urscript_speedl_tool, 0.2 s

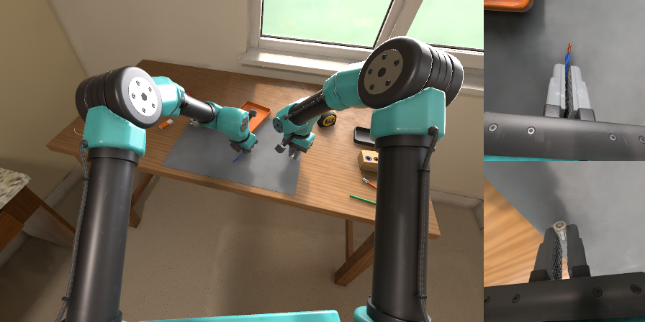R 198 669 622, 0 100 0, -80 0 60, 10. L 19 672 654, 24 92 30, 77 1 -63, 4. Camera 696, 0 75 66, 100 0 0

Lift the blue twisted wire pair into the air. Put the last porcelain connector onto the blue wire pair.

speedl(in_tool([-0.025, -0.030, -0.093, 0.11, -0.07, 0.19]), a=5) # right
rq_move(255) # right
speedl(in_tool([-0.008, -0.010, -0.078, 0.33, 0.16, 0.28]), a=5) # left
rq_move(254) # left
